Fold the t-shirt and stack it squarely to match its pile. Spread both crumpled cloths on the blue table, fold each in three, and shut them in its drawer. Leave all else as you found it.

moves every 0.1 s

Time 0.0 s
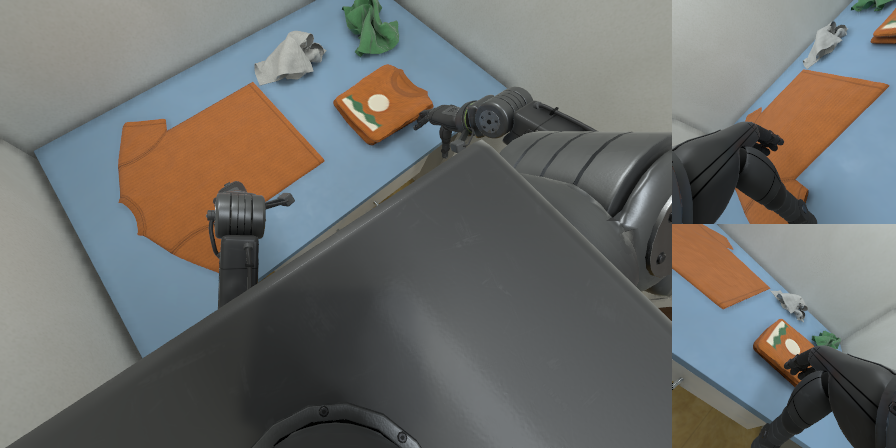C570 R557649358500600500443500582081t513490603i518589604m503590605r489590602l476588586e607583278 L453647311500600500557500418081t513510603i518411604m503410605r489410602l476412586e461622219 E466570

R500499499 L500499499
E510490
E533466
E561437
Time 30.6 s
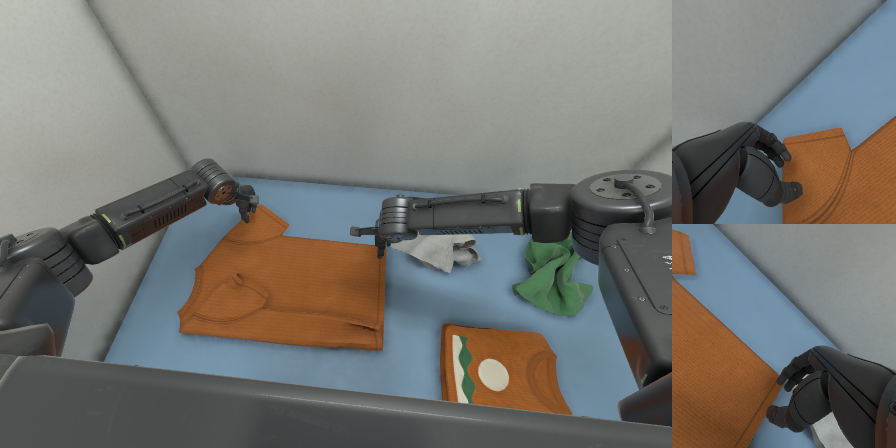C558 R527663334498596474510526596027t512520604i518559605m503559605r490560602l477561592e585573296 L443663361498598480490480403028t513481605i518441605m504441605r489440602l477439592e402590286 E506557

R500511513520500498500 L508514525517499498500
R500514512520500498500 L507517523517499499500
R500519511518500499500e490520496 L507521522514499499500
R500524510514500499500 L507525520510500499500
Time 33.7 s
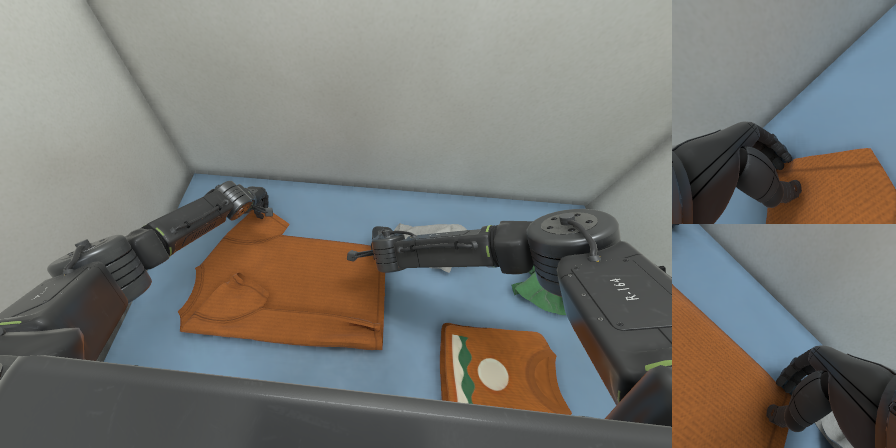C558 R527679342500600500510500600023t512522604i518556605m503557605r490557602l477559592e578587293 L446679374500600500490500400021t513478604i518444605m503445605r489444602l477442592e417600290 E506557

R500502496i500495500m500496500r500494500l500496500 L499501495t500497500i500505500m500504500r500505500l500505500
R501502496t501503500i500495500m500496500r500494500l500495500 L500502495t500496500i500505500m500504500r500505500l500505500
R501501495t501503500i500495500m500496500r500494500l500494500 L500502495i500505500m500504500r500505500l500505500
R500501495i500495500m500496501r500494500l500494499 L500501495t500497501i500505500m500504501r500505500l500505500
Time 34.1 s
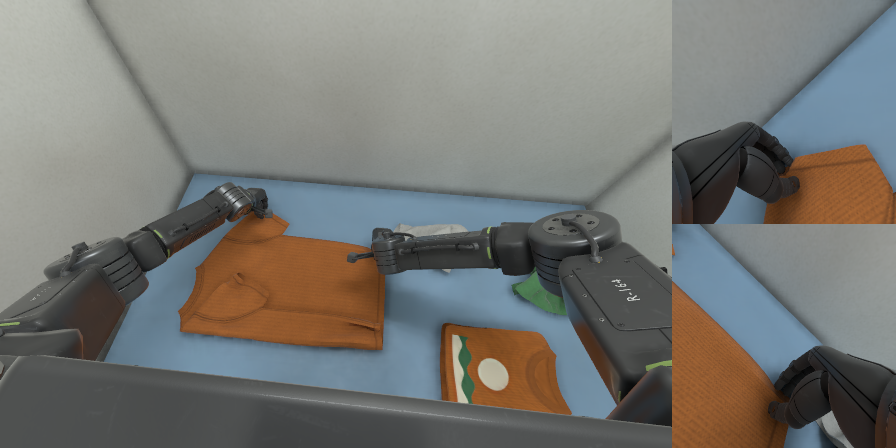C558 R527679341500600500510500600015t513525604i518551605m503553605r490550602l477554592e579587293 L446679373500600500491500400013t513474604i518449605m503449605r489449602l477447592e416600289 E506557

R500502495t500503501i500495500m500496501r500494500l500494499 L499502495t500497501i500505500m500504501r500505500l500505500
R500502495i500495500m500495500r500494500l500494500 L499502494t500496500i500505500m500504500r500505500l500505500
R500502494t500503501i500494500m500495500r500494500 L499502494t500495500i500506500m500505500r500505500l500505500
R500502495t500504500i500494500m500495500r500494500l500495500 L499502494t500495500i500506499m500505500r500506500l500505500
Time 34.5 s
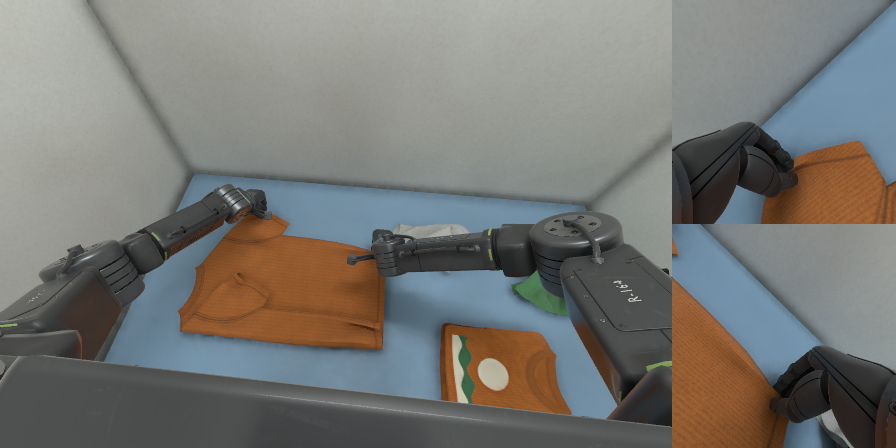C558 R527679339500600500510500600004t513530604i518545606m503547605r489543603l477547592e579588292 L446679371500600500491500400001t513469604i518455606m503455605r489455602l477454592e415600288 E506557

R500502496t500504500i500494499m500495500r500495499l500494500 Lt500496500i500507498m500504500r500506500l500505500
R500502497t500505500i500493498m500494500l500494500 Lt500495500i500506498m500505500r500506500l500505500
Rm500494499 Lt500494500m500505500l500504500
Rt500501500i499497499m500493499r500499500 L500503498t501487495i498508497m501503498
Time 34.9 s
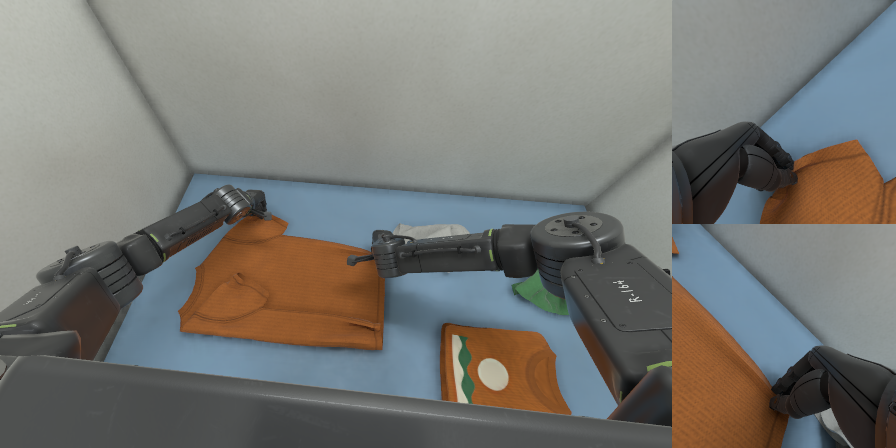C558 R527678339500600500510500600000t513530606i519543606m503543606r489539602l476540592e579588292 L446678371500600500490500400000t512468606i519457606m503459606r489462603l476459592e414600288 E506557

Rt501515495i498490496m501495497 Lt503473487i497515493m501507496
Rt503528487i497483492m501492495 Lt505463479i497521489m502511494
Rt505537480i497479489m502490494
Lt505465480m502510495
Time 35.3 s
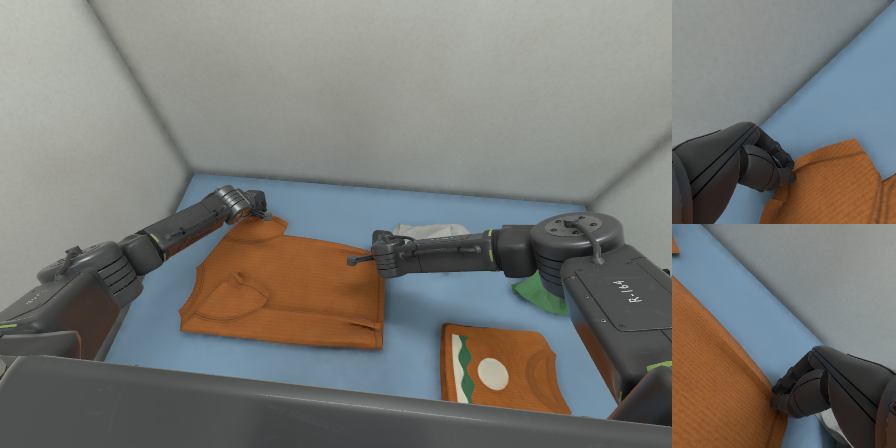C558 R527679339500600500510500600000t513532605i518542606m501541605r489538602l476540592e579588292 L446679371500600500490500400000t512466605i518457606m502460605r489462602l476460592e414600288 E506557

R500502499
hold
Ri496478488
hold
hold
Rt505533481
Rt505533481
Rm503490495
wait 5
L500501498
R500501498501500500500 L500498497
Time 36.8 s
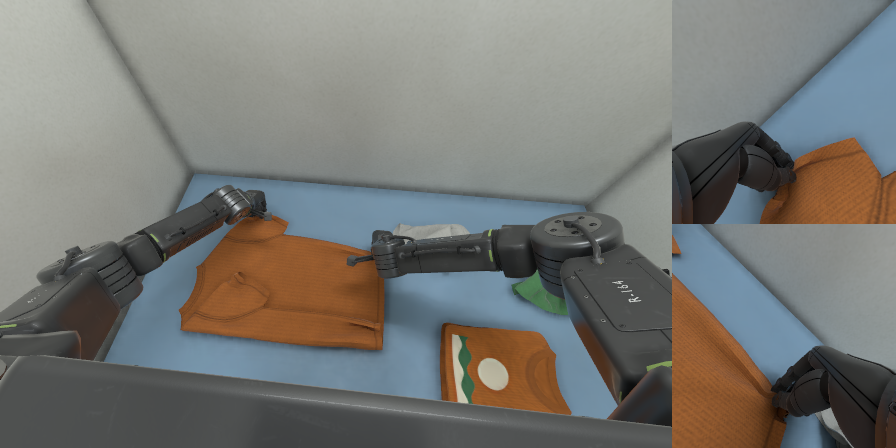C558 R527679339500600500510500600000t512534604i519542606m502540606r489538602l476540592e579588292 L446679371500600500491500400000t512466605i518457606m503460605r489462602l476460592e414600288 E506557

R500500498 L499495496501500500500
R500499497502500500500 L499492495
R500498497 L499489493502500500500
R500497496503500500500m503490494 L500486491503500499500
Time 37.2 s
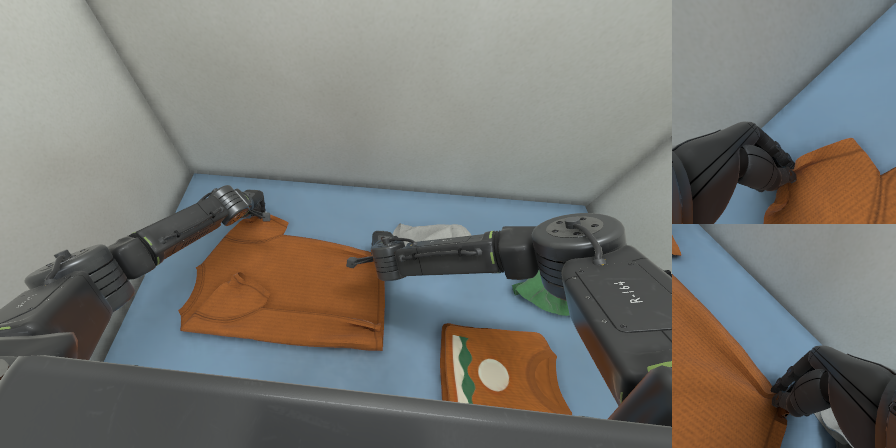C558 R527678338500600502510498599000t512534604i519542606m502541606r489538602l476540592e580588291 L446677369500600501490501400000t512466605i518457606m503460605r489462602l476460592e412600285 E506557

R501496496503500500500 L500483488503500499500
R501496495504500500500t505533481 L500481487504500499500
R500495495505500500500 L499480484505500500500
R500494494506500499500 L499479482506500500500
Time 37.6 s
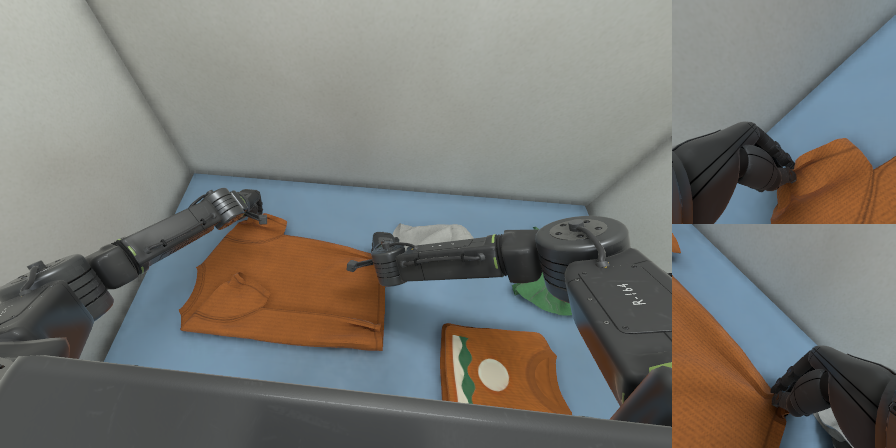C558 R527677337500600506510494599000t512535604i519542606m502541606r489538602l476540592e581588290 L445671365500600506491506401000t512466605i518457606m503460605r489462602l476460592e406599281 E506557

R500494493507500499500 L498479478507500499500
R500494492507500499500 L498478476507500499500
R500494492508500499500 L498479473508500499500
R499494492509500499500 L498480472508500499500
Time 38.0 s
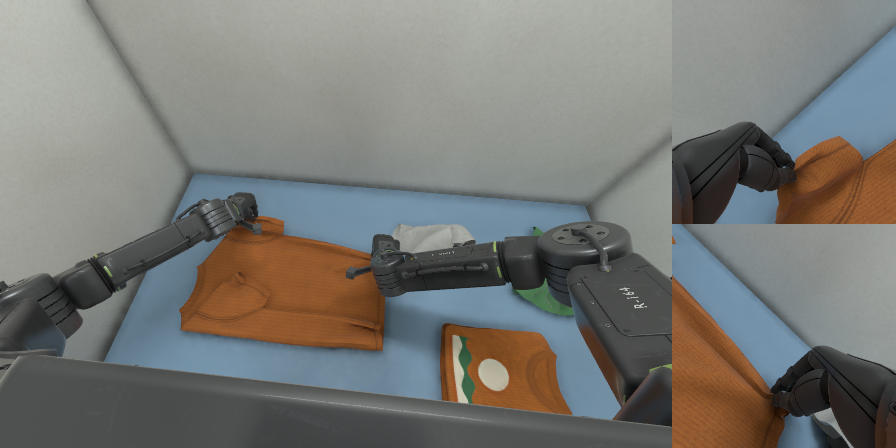C558 R527675335502599514510486598000t512534604i519542606m502541606r489538602l476540592e582589289 L445664358501599514491514401000t512466605i518457606m503460605r489462602l476460592e399598273 E506557

R500495491510500499500 L497482470509500499500
R500495490510500499500 L497484469510500499500
R500496490510500499500e500506496 L498486467510500499500e482495471
R499496490511500499500 L498488466511500499500
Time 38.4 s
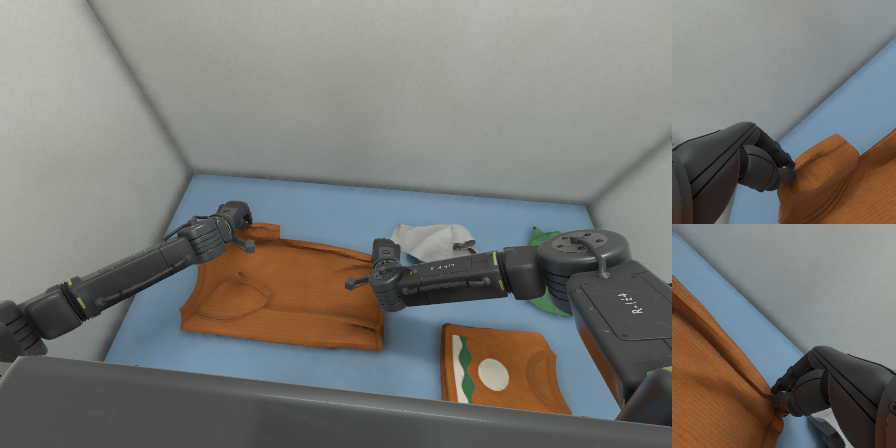C558 R527674333503597524510476597000t512534604i519542605m502541606r489538602l476540592e583591287 L444659350502597523491524403000t512466605i518457606m503460605r489462602l476460592e393597264 E506557

R499497490511499499500 L498490465511501499500
R500497490511499499500e500512490 L497493465511501499500
R500498490511500499500e501514488 L497496465511500499500
R500498490511500499500i496479489e501516486 L497498465511500499500
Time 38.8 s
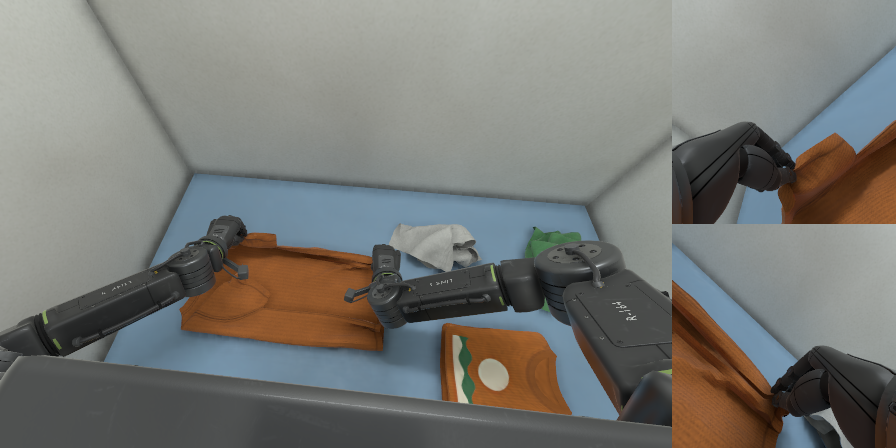C558 R526672331504593537509463593000t512534604i519542605m502541606r489538602l476540592e583595285 L443656338504593536491537407000t512466605i518457606m503460605r489462602l476460592e388595254 E506557

R500499490511500499500e500516486 L497501465511500499500
R499499490511500500500e500516485 L497503465511500499500
R499500490511500500500e500520480 L498506466511500499500
R499501490511500500500e502523474 L498508467510500499500
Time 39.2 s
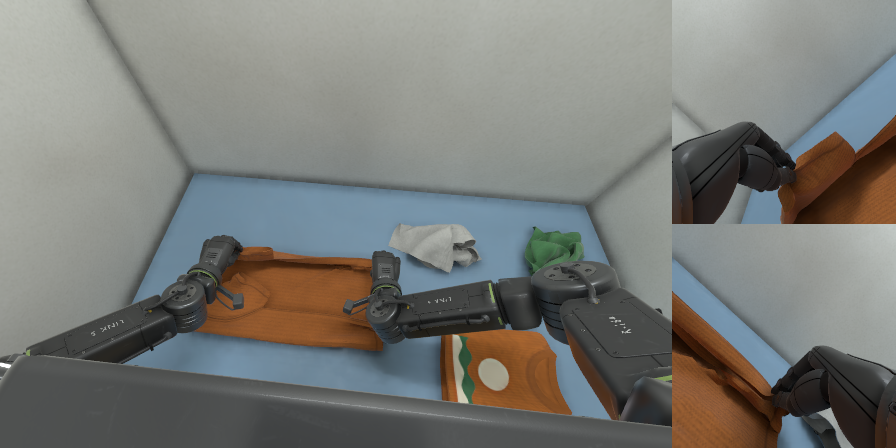C558 R526672328504588547508453588000t512534604i518542605m502541606r489538602l476540592e583600280 L442657328505588547492548412000t512466605i518457606m503460605r489462602l476460592e387596243 E506557

R500501491511500499500e502524472 L498510468510500499500
R501502491510500499500e501522473 L497512469510500499500
R501502492510500499500e499519476 L497514471509500499500
R501503492509500499500e497516478 L498516473509500499500
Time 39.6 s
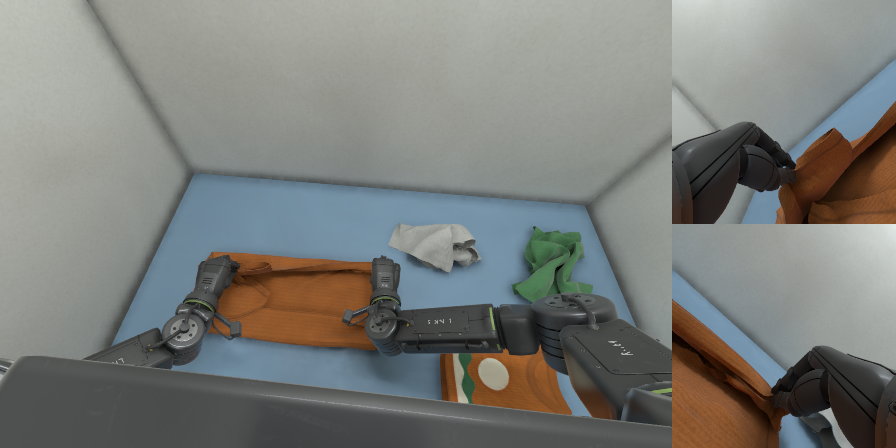C558 R526672326505582557508443582000t512534604i518542605m502541606r489538602l476540592e584607272 L441660319506582556492557418000t512466605i518457606m503460605r489462602l476460592e389597233 E506557

R500503492508500499500e496514480 L498517475508500500500
R500504493507500499500e496512483 L499518477507500500500
R500504494506500500500e496511486 L500518480506500500500
R500503495506500500500e496509488 L500517483505500500500
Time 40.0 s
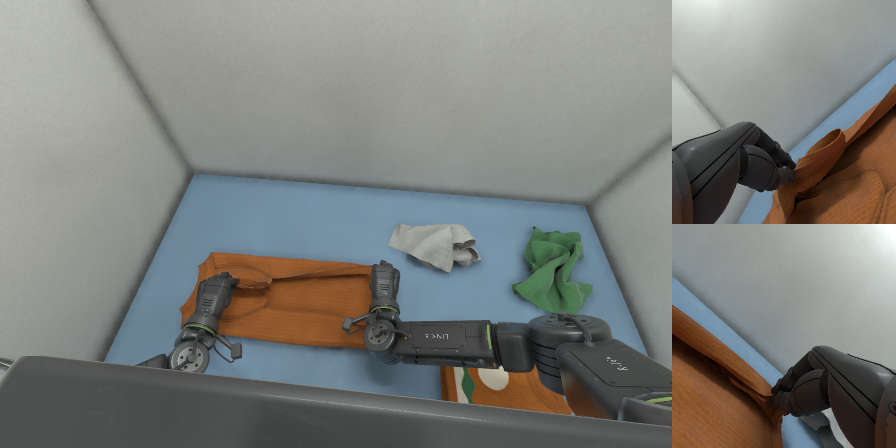C558 R526674325506578563507437577000t512534604i518542605m502541606r489538602l476540592e582611266 L440666312506578563493563423000t512466605i518457606m503460605r489462602l476460592e392600228 E506557

R500503496505500500500e496508489 L500515487504500500500
R500502496504500500500e497507489 L500514489503500500500
R501502497e498506490 L500512491
R501502497502500500500e498505490 L500510493502500500500
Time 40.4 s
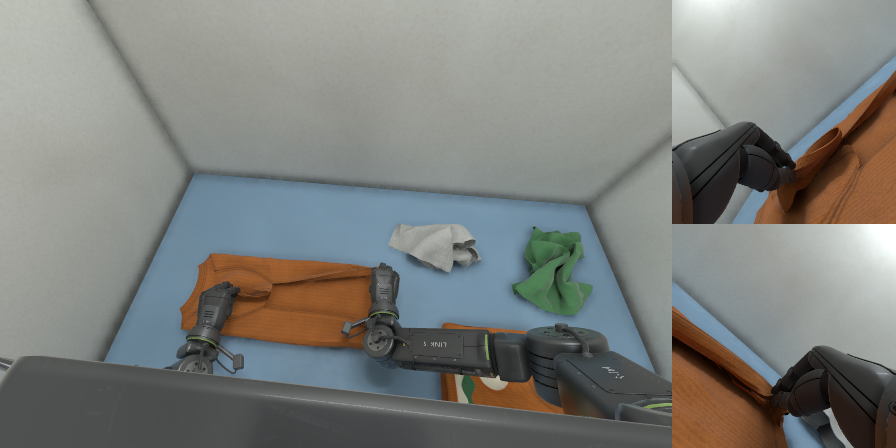C558 R525674324506575566507434575000t512534604i518542605m502541606r489538602l476540592e581614263 L440671309506576565493565425000t512466605i518457606m503460605r489462602l476460592e394602227 E506557

R501501498e498505491 L500508494
R500502498e498505491 L500506496
R500501499501500500500 L500504497501500500500
hold
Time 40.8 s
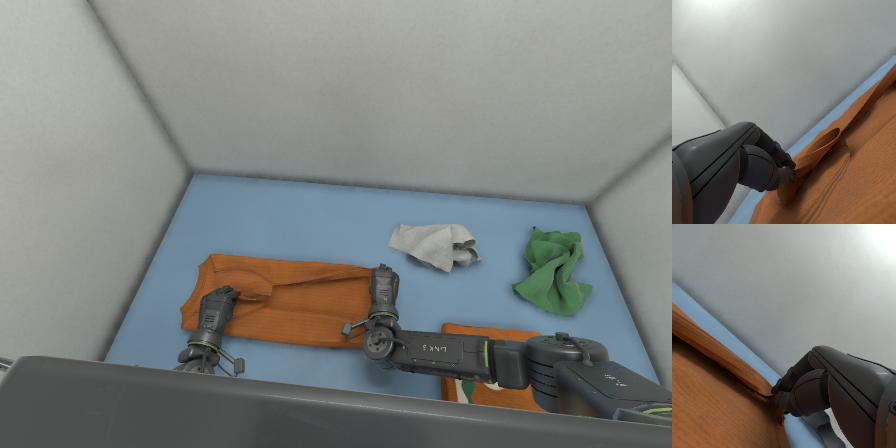C558 R525675324506574566507433574000t512534604i518542605m502541606r489538602l476540592e581615260 L440673308506575566493566426000t512466605i518457606m503460605r489462602l476460592e395603227 E506557

hold
hold
Li497521490r500499500
Rt504524488i498487494m502496496r500505501l499504500 Lt503476488i498513494m501503497r500495500l499496501
Rt502504497i499502499m501507499r500509501l499510501 Lt501496497i499498499m501492500r499488500l499489501
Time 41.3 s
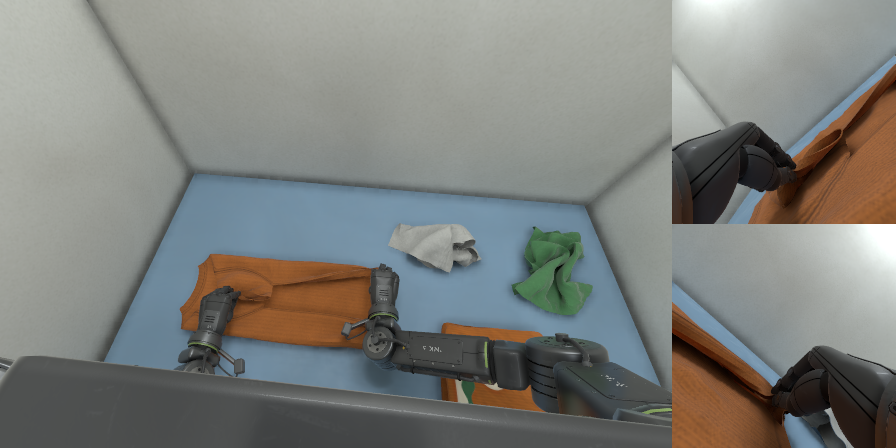C558 R525675324506574567507433574000t512534604i518542605m502541606r489539602l476540592e581615260 L440673308506575566493567426000t512466605i518457606m503460605r489461602l476459592e395603227 E506557

Rt501489500i500513501m500516501r500515501l499519501 Lt500510499i499488500m500488500r500485501l500483500
R501499499t501486501i500514500m501514500r500514499l501514500 Lt500514500i499487500m501485501r500486500
Rt502484501i500514499m501511500r500511500 Lt500516500i499487499m500488500r501491500
Rt500493500i500506499m501503499r500506499l501503499 Lt500508501i500494500m500494500l501496499
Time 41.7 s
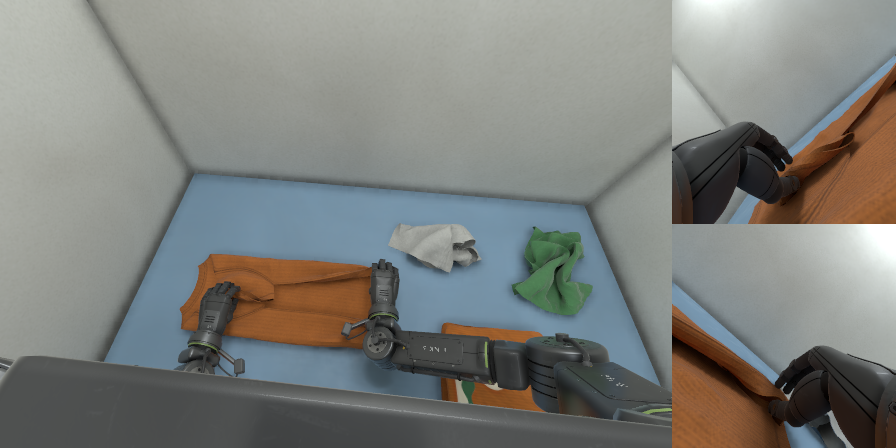C558 R525675324506574567507433574020t513523605i518556606m504557606r489555602l476557592e581615260 L440673308506575566493567426020t512477604i517444606m503445606r489445602l476443592e395603227 E506557

Rt500498500 Lt500502501i500499500
Rt500501500i500499500 Lt500499500m500501500
hold
Rt500501500
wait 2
R500500496 L500499497
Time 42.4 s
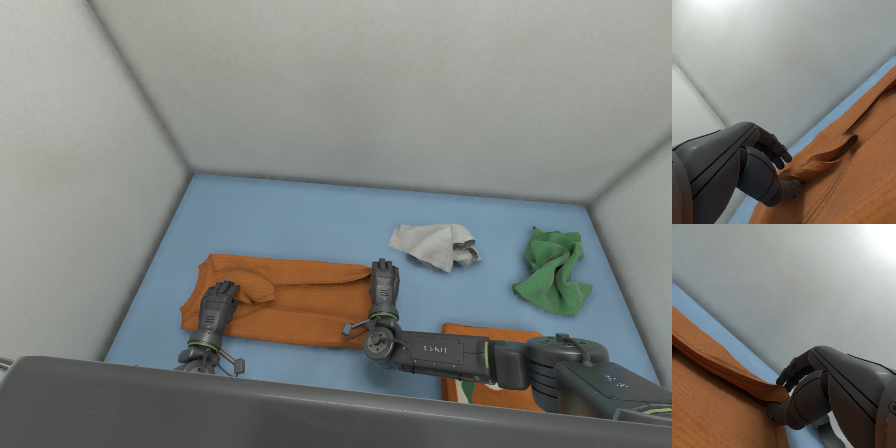C558 R526675324506574567507433574023t513522604i518557605m504557605r489557602l476558592e581615260 L440673308506575566493567426023t512478604i517443606m503444605r490443603l477441591e395603227 E506557

R500499493499500500500e502502493 L500499494499500500500
R499499489e503504488 L499499489
R499498485498500500500e504504485 L499498485498500500500
R499498481497500500500e505505481 L499497482497500500500
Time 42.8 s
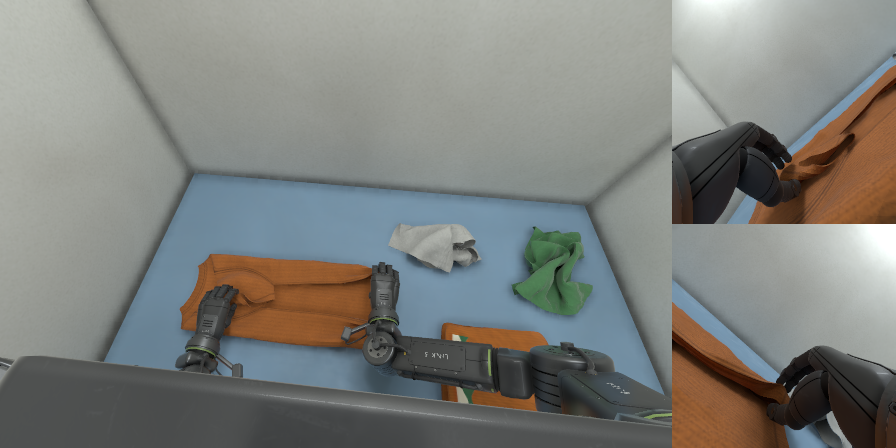C558 R525675320506575566507434575023t513522604i518557605m504557605r489557602l476558592e582616257 L440673305506576565493565425023t512478604i517443606m503444605r490443603l477441591e394602226 E506557

R498497479497500500500e505505478 L499496480496500500500
R498497478496500500500e505506475 L499496481496500501500
R499497479496500500500e505505475 L499495482495500501500
R499496483494500501500e506503478 L499494486494500501500
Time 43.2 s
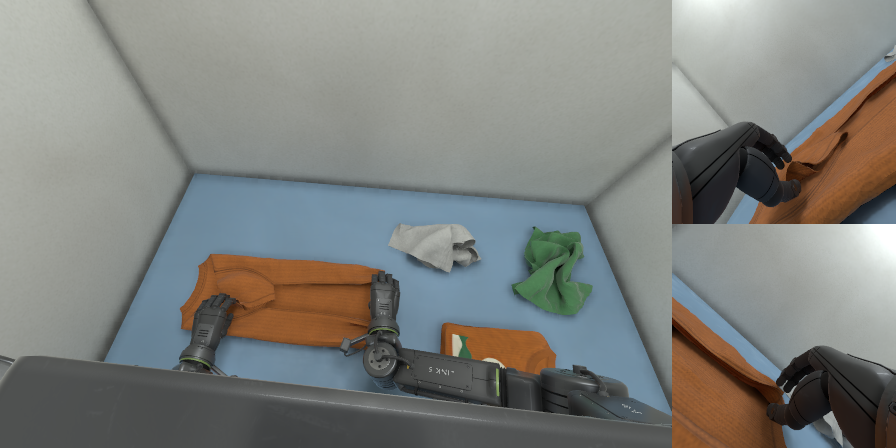C557 R525674314506578562507438578023t513522604i518557605m504557605r489557602l476558592e584618250 L439672299506579561492562422023t512478604i517443606m503444605r490443603l477441591e392599224 E506557

R500495487493500501500e507501483 L499494490492500501500
R501494491491500501500e508500486 L499493493491500501500
R501493493490500501500e508499488 L498492495490500501500
R501492493490500501500e508499489 L498492495490500501500
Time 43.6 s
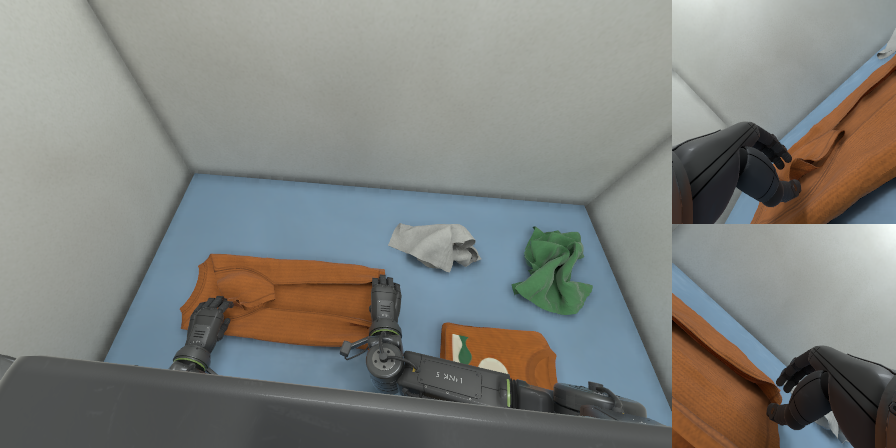C557 R524672310505584554508446584023t513522604i518557605m504557605r489557602l476558592e586618245 L438670296505585553492553416023t512478604i517443606m503444605r490443603l477441591e389595223 E506557

R502491494490500501500e507498490 L498491496490500501500
R503491494490500501500e507498490 L498491496490500501500
R503490495490500501500e507498491 L498490497490500501500
R504489495490500501500e507498492 L497489498490500501500
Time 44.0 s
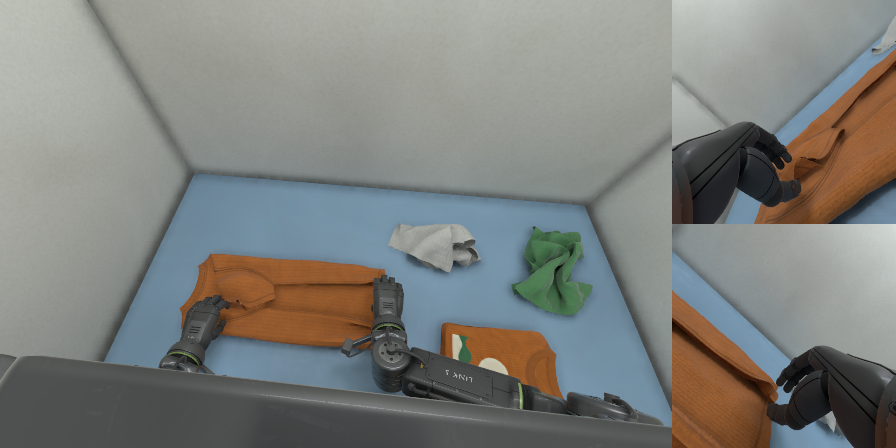C557 R525670309505589545508455589023t513522604i518557605m504557605r489557602l476558592e588617241 L437668295504590544492544411023t512478604i517443606m503444605r490443603l477441591e385590224 E506557

R504488495490500501500e507498492 L497489498490500501500
R504487496490500501500e506497493 L496489498490500501500
R504487496490500501500e505498494 L496489498490500501500
R505486497490500501500e505497495 L496488499491500501500
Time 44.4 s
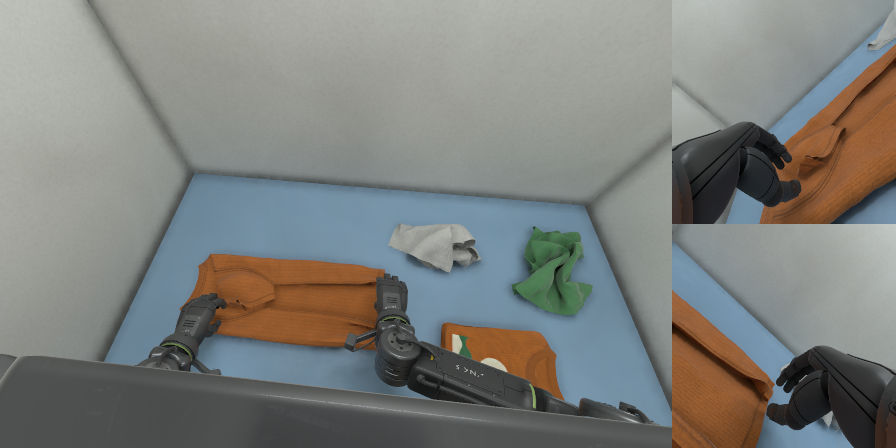C557 R526666307504594533509467594023t513522604i518557605m504557605r489557602l476558592e590617239 L436664294503594533491533406023t512478604i517443606m503444605r490443603l477441591e381584228 E506557

R506486498490500501500e505498496 L496488499491500501500
R506486498491500501500e504498496 L496488499491500501500
R505487499492500501500e503499496 L496489499491500501500
R504488499493500501500e501500496 L497490500493500501500
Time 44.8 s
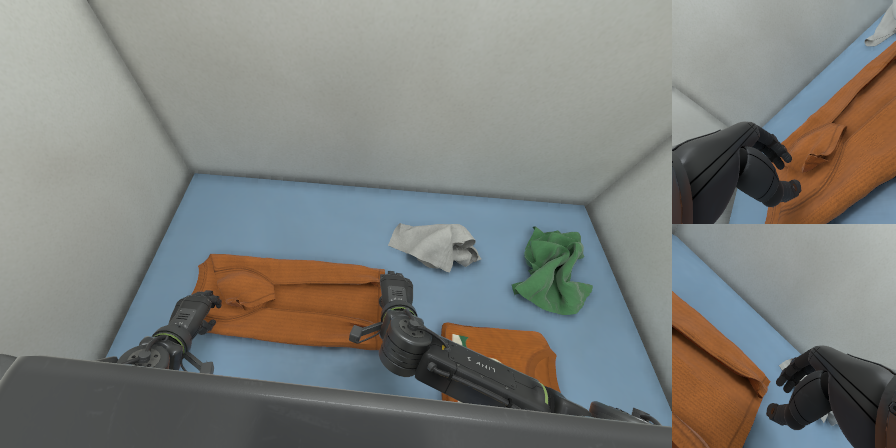C558 R528661306502597524509476597023t513522604i518557605m504557605r489557602l476558592e592616238 L434660294502597523491523403023t512478604i517443606m503444605r490443603l477441591e378578233 E506557

R504489499494500501500e500501496 L497491500494500501500
R504492499495500501500e499501495 L498493500495501500500
R503494499e498502494 L498494500
R502496499498500500500e497501496 L499496500498500500500
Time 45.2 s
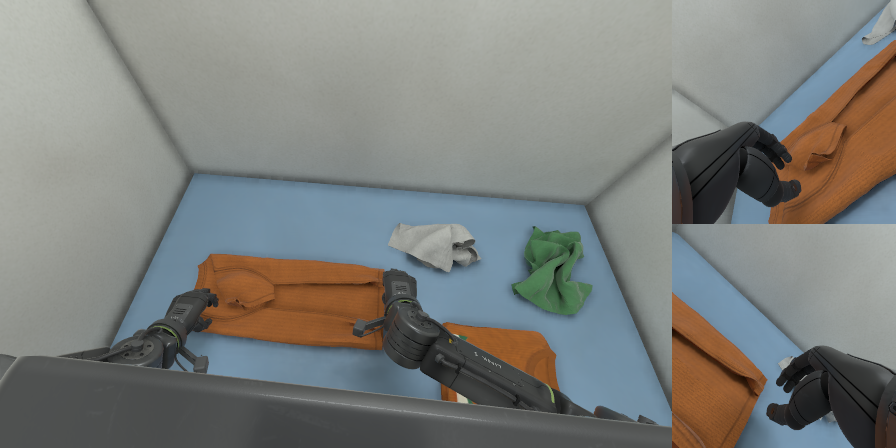C557 R528659306501598518509482598023t513522604i518557605m504557605r489557602l476558592e591616236 L433658294502598518490518402023t512478604i517443606m503444605r490443603l477441591e375574238 E506557

hold
R499499500
hold
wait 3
R498500501
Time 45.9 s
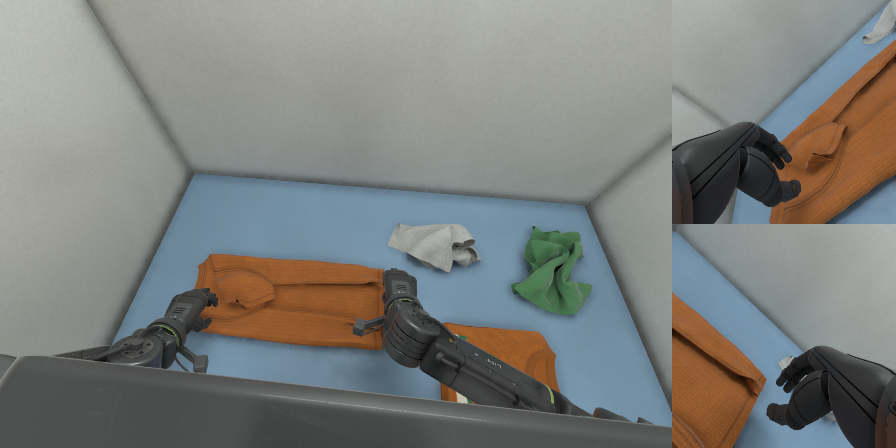C557 R528659306502598518509482598023t513522604i518557605m504557605r489557602l476558592e591616236 L433658294502598517491517402023t512478604i517443606m503444605r490443603l477441591e375574238 E506557

hold
hold
hold
hold
Le501503492
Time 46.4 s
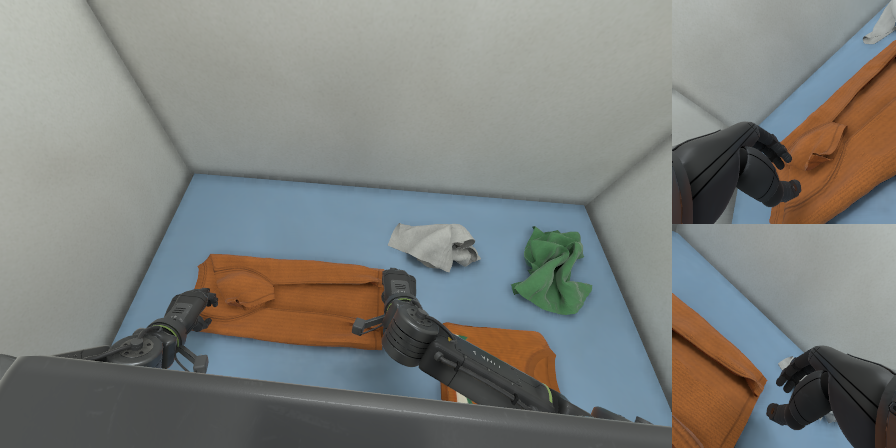C557 R528659306502598518509482598023t513522604i518557605m504557605r489557602l476558592e590617236 L433658294502598517491517402023t512478604i517443606m503444605r490443603l477441591e375574238 E506557

Le505509477
L500500499e511516459
hold
hold
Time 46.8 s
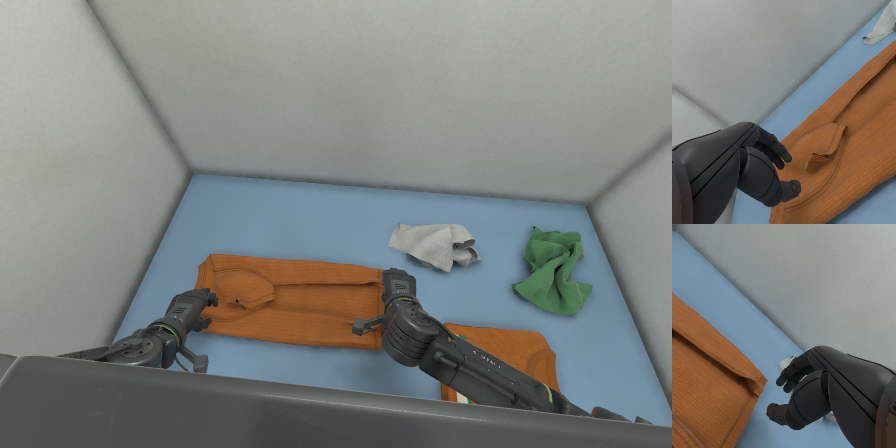C558 R528659306502598518509482598023t513522604i518557605m504557605r489557602l476558592e590617236 L433658294502598517491517402023t512478604i517443606m503444605r490443603l477441591e375574237 E506557

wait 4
L500500500
L501500501 B500500502
L502500502500501500500 B499500504
L503500503 B499500506
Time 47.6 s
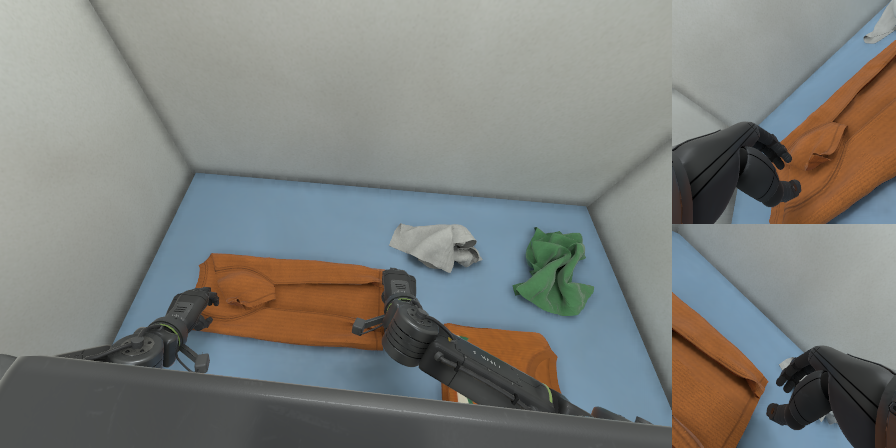C558 R528659306502598517509482598023t513522604i518557605m504557605r489557602l476558592e591616235 L434658294502598517490517402023t512478604i517443606m503444605r490443603l477441591e376575237 E506557

L505499503500502500500 B499501507
L506499504500502500500 B499501508
L507499506500503500500 B498501510
L508500507 B498500512
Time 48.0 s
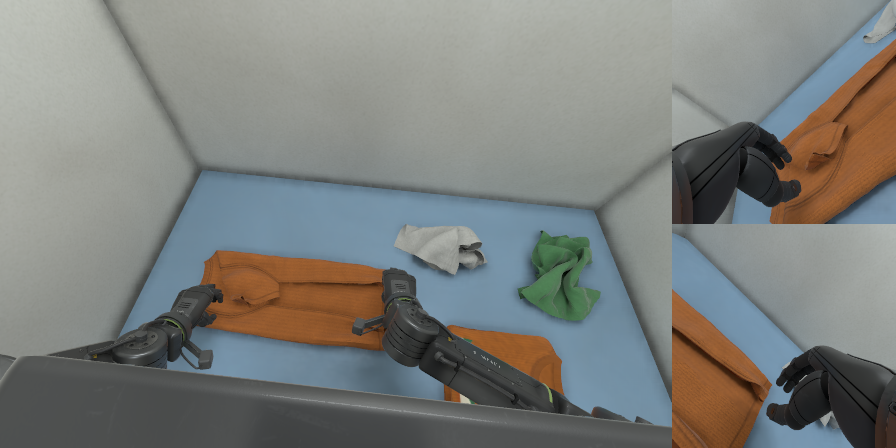C558 R528659306502598518509482598023t513522604i518557605m504557605r489557602l476558592e590617235 L436658296502599517488517402023t512478604i517443606m503444605r490443603l477441591e376576237 E506557

L509500508500503500500 B498500513
L499500499500500500500
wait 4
L500499500
hold
hold
hold
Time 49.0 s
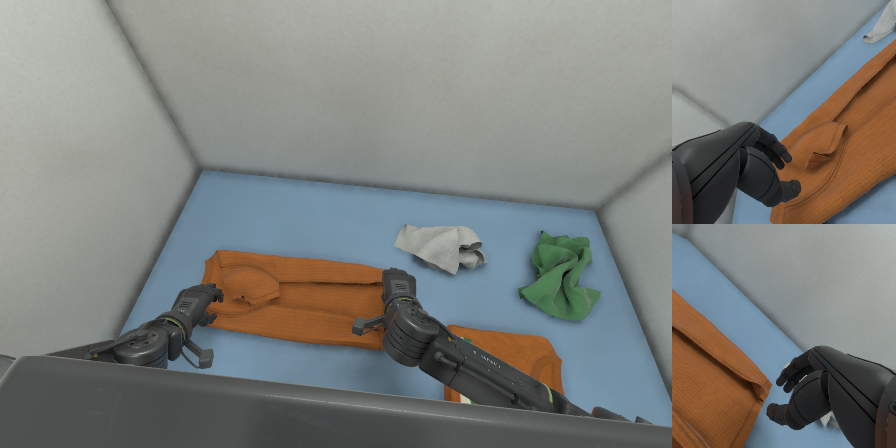C557 R528659306502598518509482598023t513522604i518557605m504557605r489557602l476558592e590617236 L436658296502599517488517402023t512478604i517443606m503444605r490443603l477441591e376576237 E506557

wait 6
R500501500 L499502500
R500507500e500507500 L499507500e500507500
R500516500e500516500 L500516499e500516500
R499523499e500524500 L500523499e500523500
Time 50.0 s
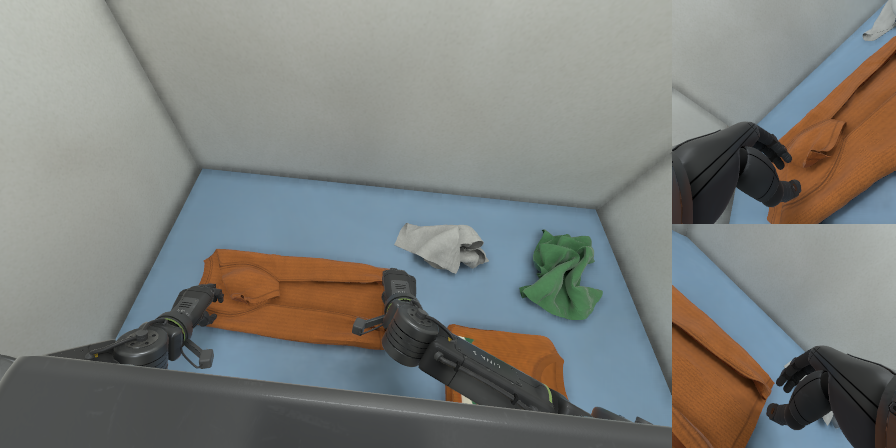C557 R528659306502598518509482598023t513522604i518557605m504557605r489557602l476558592e591617236 L436658296502599517488517402023t512478604i517443606m503444605r490443603l477441591e376577237 E506557

R499524499e500526500 L500524499e500525501
R499518499e500520500 L500518499e500519501
hold
hold
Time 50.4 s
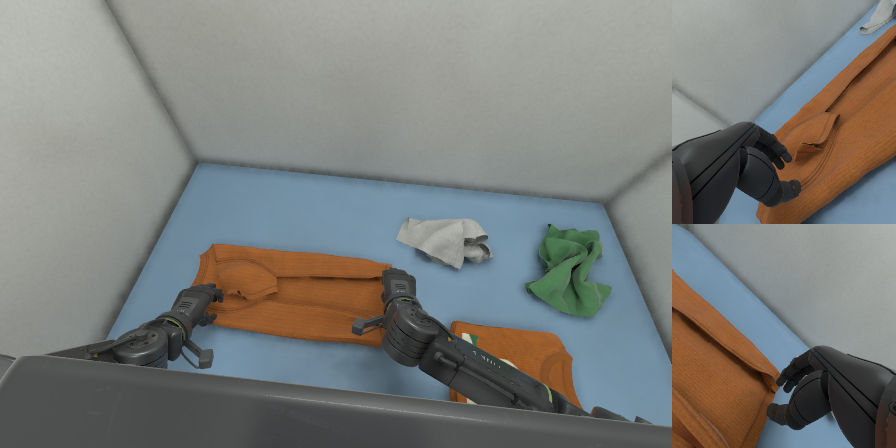C558 R528659306502598518509482598023t513522604i518557605m504557605r489557602l476558592e590616236 L436658296502599517488517402023t512478604i517443606m503444605r490443603l477441591e376576237 E506557

hold
L499501500
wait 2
E499499
E484498
E457494
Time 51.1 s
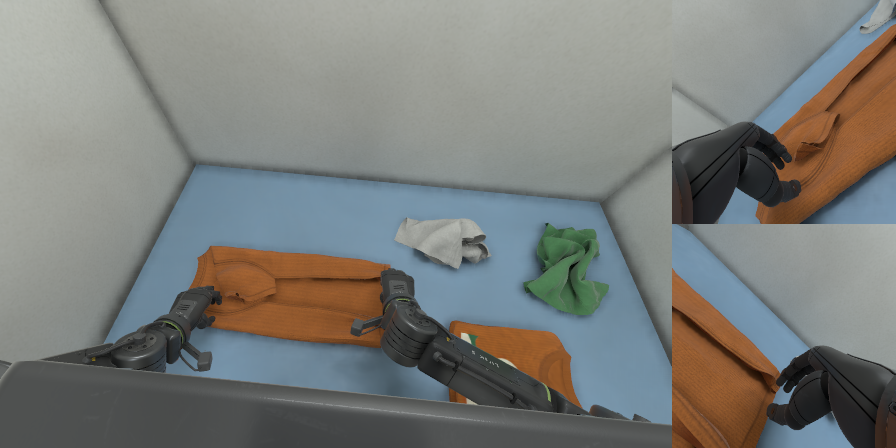C557 R526659307501598518507482598023t513522604i518557605m504557605r489557602l476558592e590617238 L434658295502599517491517402023t512478604i517443606m503444605r490443603l477441591e376577234 E504557

E429491
E415489
E423490
hold
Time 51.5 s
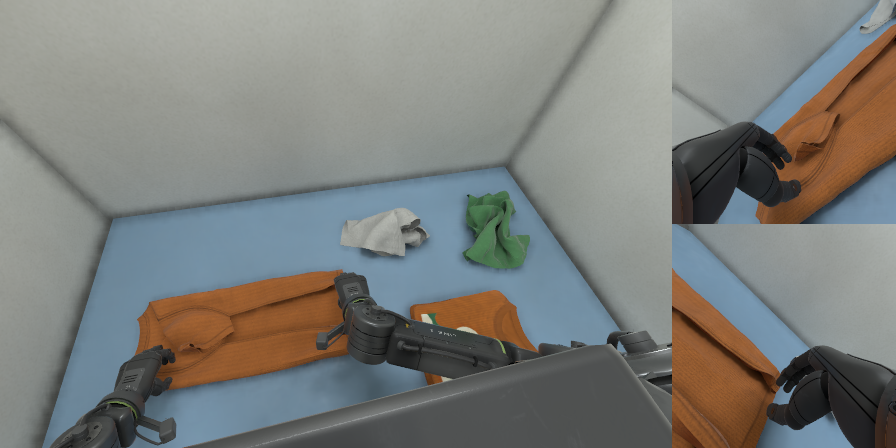C555 R501660310496598517476482595023t513522604i518557605m504557605r489557602l476558592e584617265 L417659270496599517522517404023t512478604i517443606m503444605r490443603l477441591e381577194 E486555

hold
hold
hold
hold
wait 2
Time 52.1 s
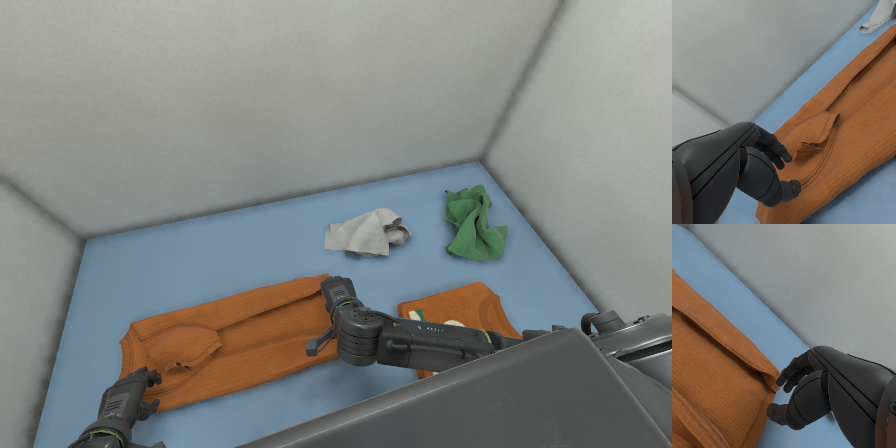C554 R497660310495598517471482594023t513522604i518557605m504557605r489557602l476558592e582618270 L415659265495599516527517405023t512478604i517443606m503444605r490443603l477441591e384578188 E483554

B500498500
B500488500
B500476500
B500468500
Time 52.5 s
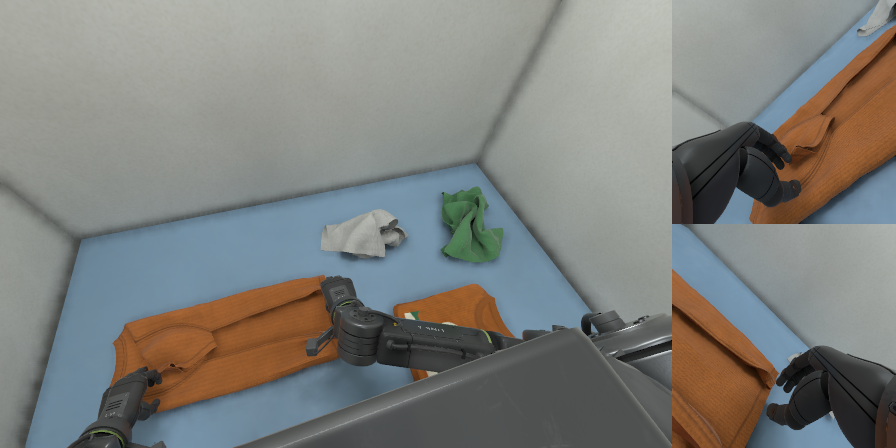C554 R499660311495598517471482594023t513522604i518557605m504557605r489557602l476558592e583618270 L417660266496599516527517405023t512478604i517443606m503444605r490443603l477441591e385578188 E483554

B500474500
B500487500
hold
hold
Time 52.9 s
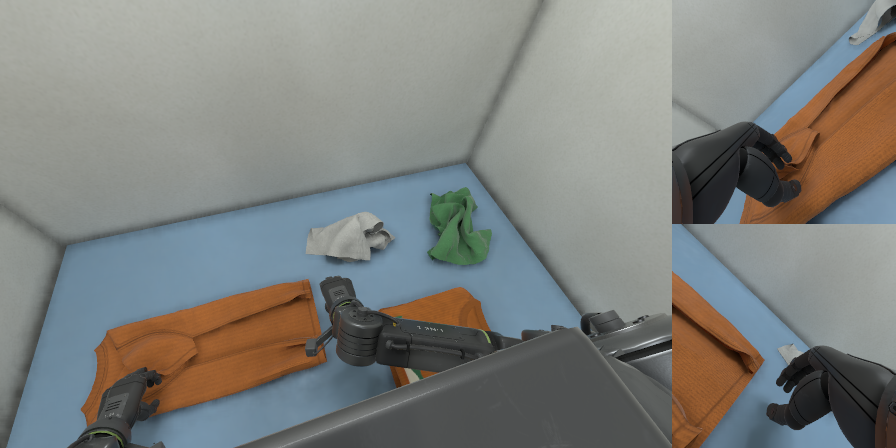C555 R496660310494598517471482594023t513522604i518557605m504557605r489557602l476558592e579618269 L414659265495599516527517405023t512478604i517443606m503444605r490443603l477441591e381577187 E483554

R495499498
hold
hold
hold
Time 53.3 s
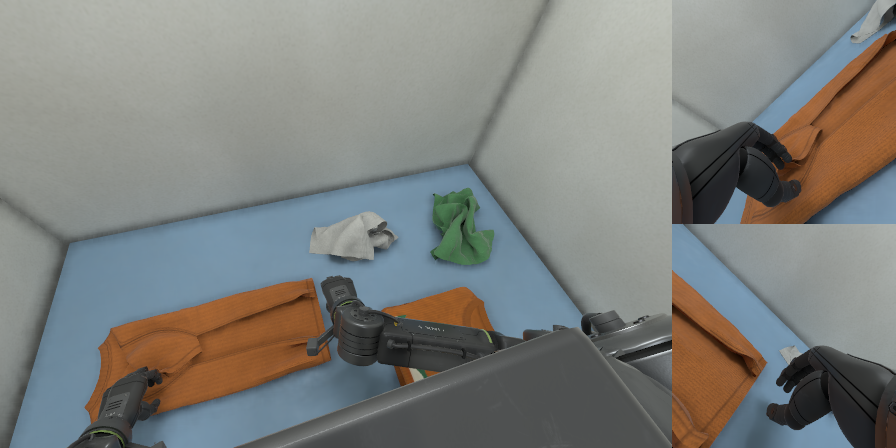C554 R497660311495598517471482594023t513522604i518557605m504557605r489557602l476558592e582617270 L416659265495599516527517405023t512478604i517443606m503444605r490443603l477441591e384578188 E483554

hold
hold
hold
hold
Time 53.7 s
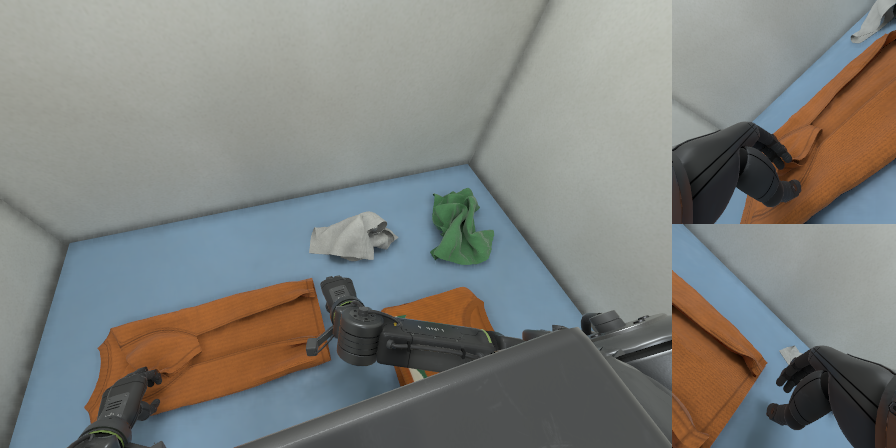C554 R497660311495598517471482594023t513522604i518557605m504557605r489557602l476558592e582618270 L416659266496599516527517405023t512478604i517443606m503444605r490443603l477441591e384578188 E483554

hold
hold
hold
L501500501 B500500502
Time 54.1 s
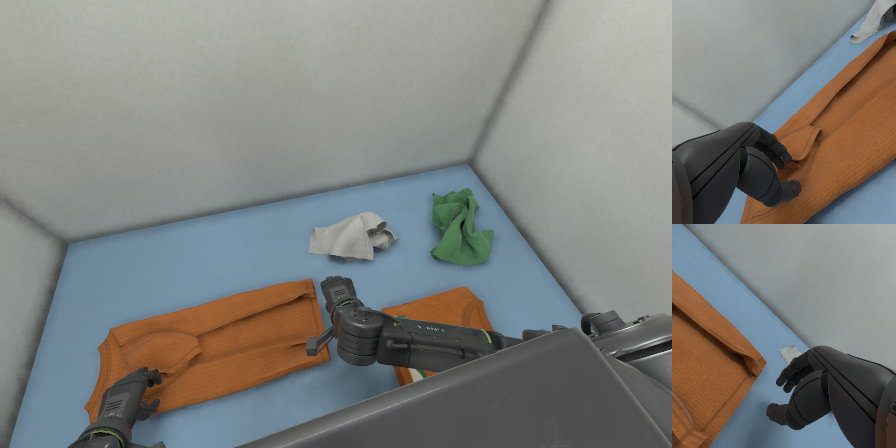C554 R497660310495598517471482594023t513522604i518557605m504557605r489557602l476558592e582618270 L416659265495599516527517405023t512478604i517443606m503444605r490443603l477441591e384578188 E483554

L502500502500501500500 B500500503
L503499504 B499501505
L504499505500502500500 B499501506
L505499506 B499501507
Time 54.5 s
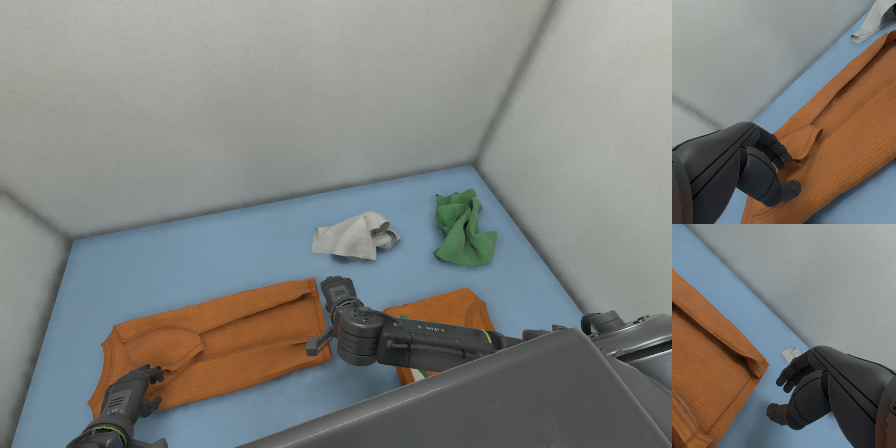C554 R497660311495598517471482594023t513522604i518557605m504557605r489557602l476558592e582618270 L416659267496599516526517405023t512478604i517443606m503444605r490443603l477441591e384578189 E483554

L505500507500502500500 B499501509
L506500509500502500500 B498501510
L507499510500503500500 B498501512
L507499512500503500500 B498501513
